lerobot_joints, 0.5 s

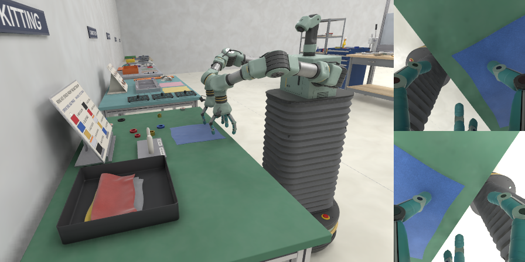R joints 105 11 -121 74 -86 85 28, 552 -64 32, -11 0 -99, -99 1 11, 103, tips 0 -60 147, 52 30 146, -52 30 147. L joints 107 16 -123 78 -86 84 27, 550 101 32, -10 0 -99, 99 0 -10, 103, tips 0 59 147, 51 -30 146, -52 -30 147. Torso joints 315. Base. Camera 928 1192 481, -19 -91 -37, -97 23 -5
{"right_j1.pos": 105.4, "right_j2.pos": 11.0, "right_j3.pos": -121.2, "right_j4.pos": 74.0, "right_j5.pos": -86.1, "right_j6.pos": 85.4, "right_j7.pos": 28.2, "right_grip.pos": 73, "right_thumb_x.pos": 0.0, "right_thumb_y.pos": -59.6, "right_thumb_z.pos": 146.9, "right_index_x.pos": 51.6, "right_index_y.pos": 30.0, "right_index_z.pos": 146.5, "right_middle_x.pos": -51.6, "right_middle_y.pos": 29.8, "right_middle_z.pos": 146.5, "left_j1.pos": 106.9, "left_j2.pos": 15.6, "left_j3.pos": -123.1, "left_j4.pos": 77.8, "left_j5.pos": -86.1, "left_j6.pos": 83.9, "left_j7.pos": 26.5, "left_grip.pos": 73, "left_thumb_x.pos": 0.0, "left_thumb_y.pos": 59.4, "left_thumb_z.pos": 146.7, "left_index_x.pos": 51.4, "left_index_y.pos": -29.9, "left_index_z.pos": 146.5, "left_middle_x.pos": -51.7, "left_middle_y.pos": -30.1, "left_middle_z.pos": 146.9, "t1.pos": 314.7, "forward.pos": 0.0, "left.pos": 0.0, "turn_left.pos": 0.0}

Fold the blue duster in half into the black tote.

{"right_j1.pos": 104.9, "right_j2.pos": 10.9, "right_j3.pos": -121.3, "right_j4.pos": 73.8, "right_j5.pos": -86.2, "right_j6.pos": 85.1, "right_j7.pos": 28.6, "right_grip.pos": 73, "right_thumb_x.pos": 0.0, "right_thumb_y.pos": -59.8, "right_thumb_z.pos": 146.9, "right_index_x.pos": 51.9, "right_index_y.pos": 30.2, "right_index_z.pos": 146.4, "right_middle_x.pos": -51.9, "right_middle_y.pos": 30.0, "right_middle_z.pos": 146.5, "left_j1.pos": 106.4, "left_j2.pos": 15.6, "left_j3.pos": -123.2, "left_j4.pos": 77.9, "left_j5.pos": -86.3, "left_j6.pos": 83.4, "left_j7.pos": 26.8, "left_grip.pos": 73, "left_thumb_x.pos": 0.0, "left_thumb_y.pos": 59.6, "left_thumb_z.pos": 146.7, "left_index_x.pos": 52.2, "left_index_y.pos": -30.3, "left_index_z.pos": 147.1, "left_middle_x.pos": -52.0, "left_middle_y.pos": -30.2, "left_middle_z.pos": 146.9, "t1.pos": 314.7, "forward.pos": 0.1, "left.pos": 0.0, "turn_left.pos": 0.0}
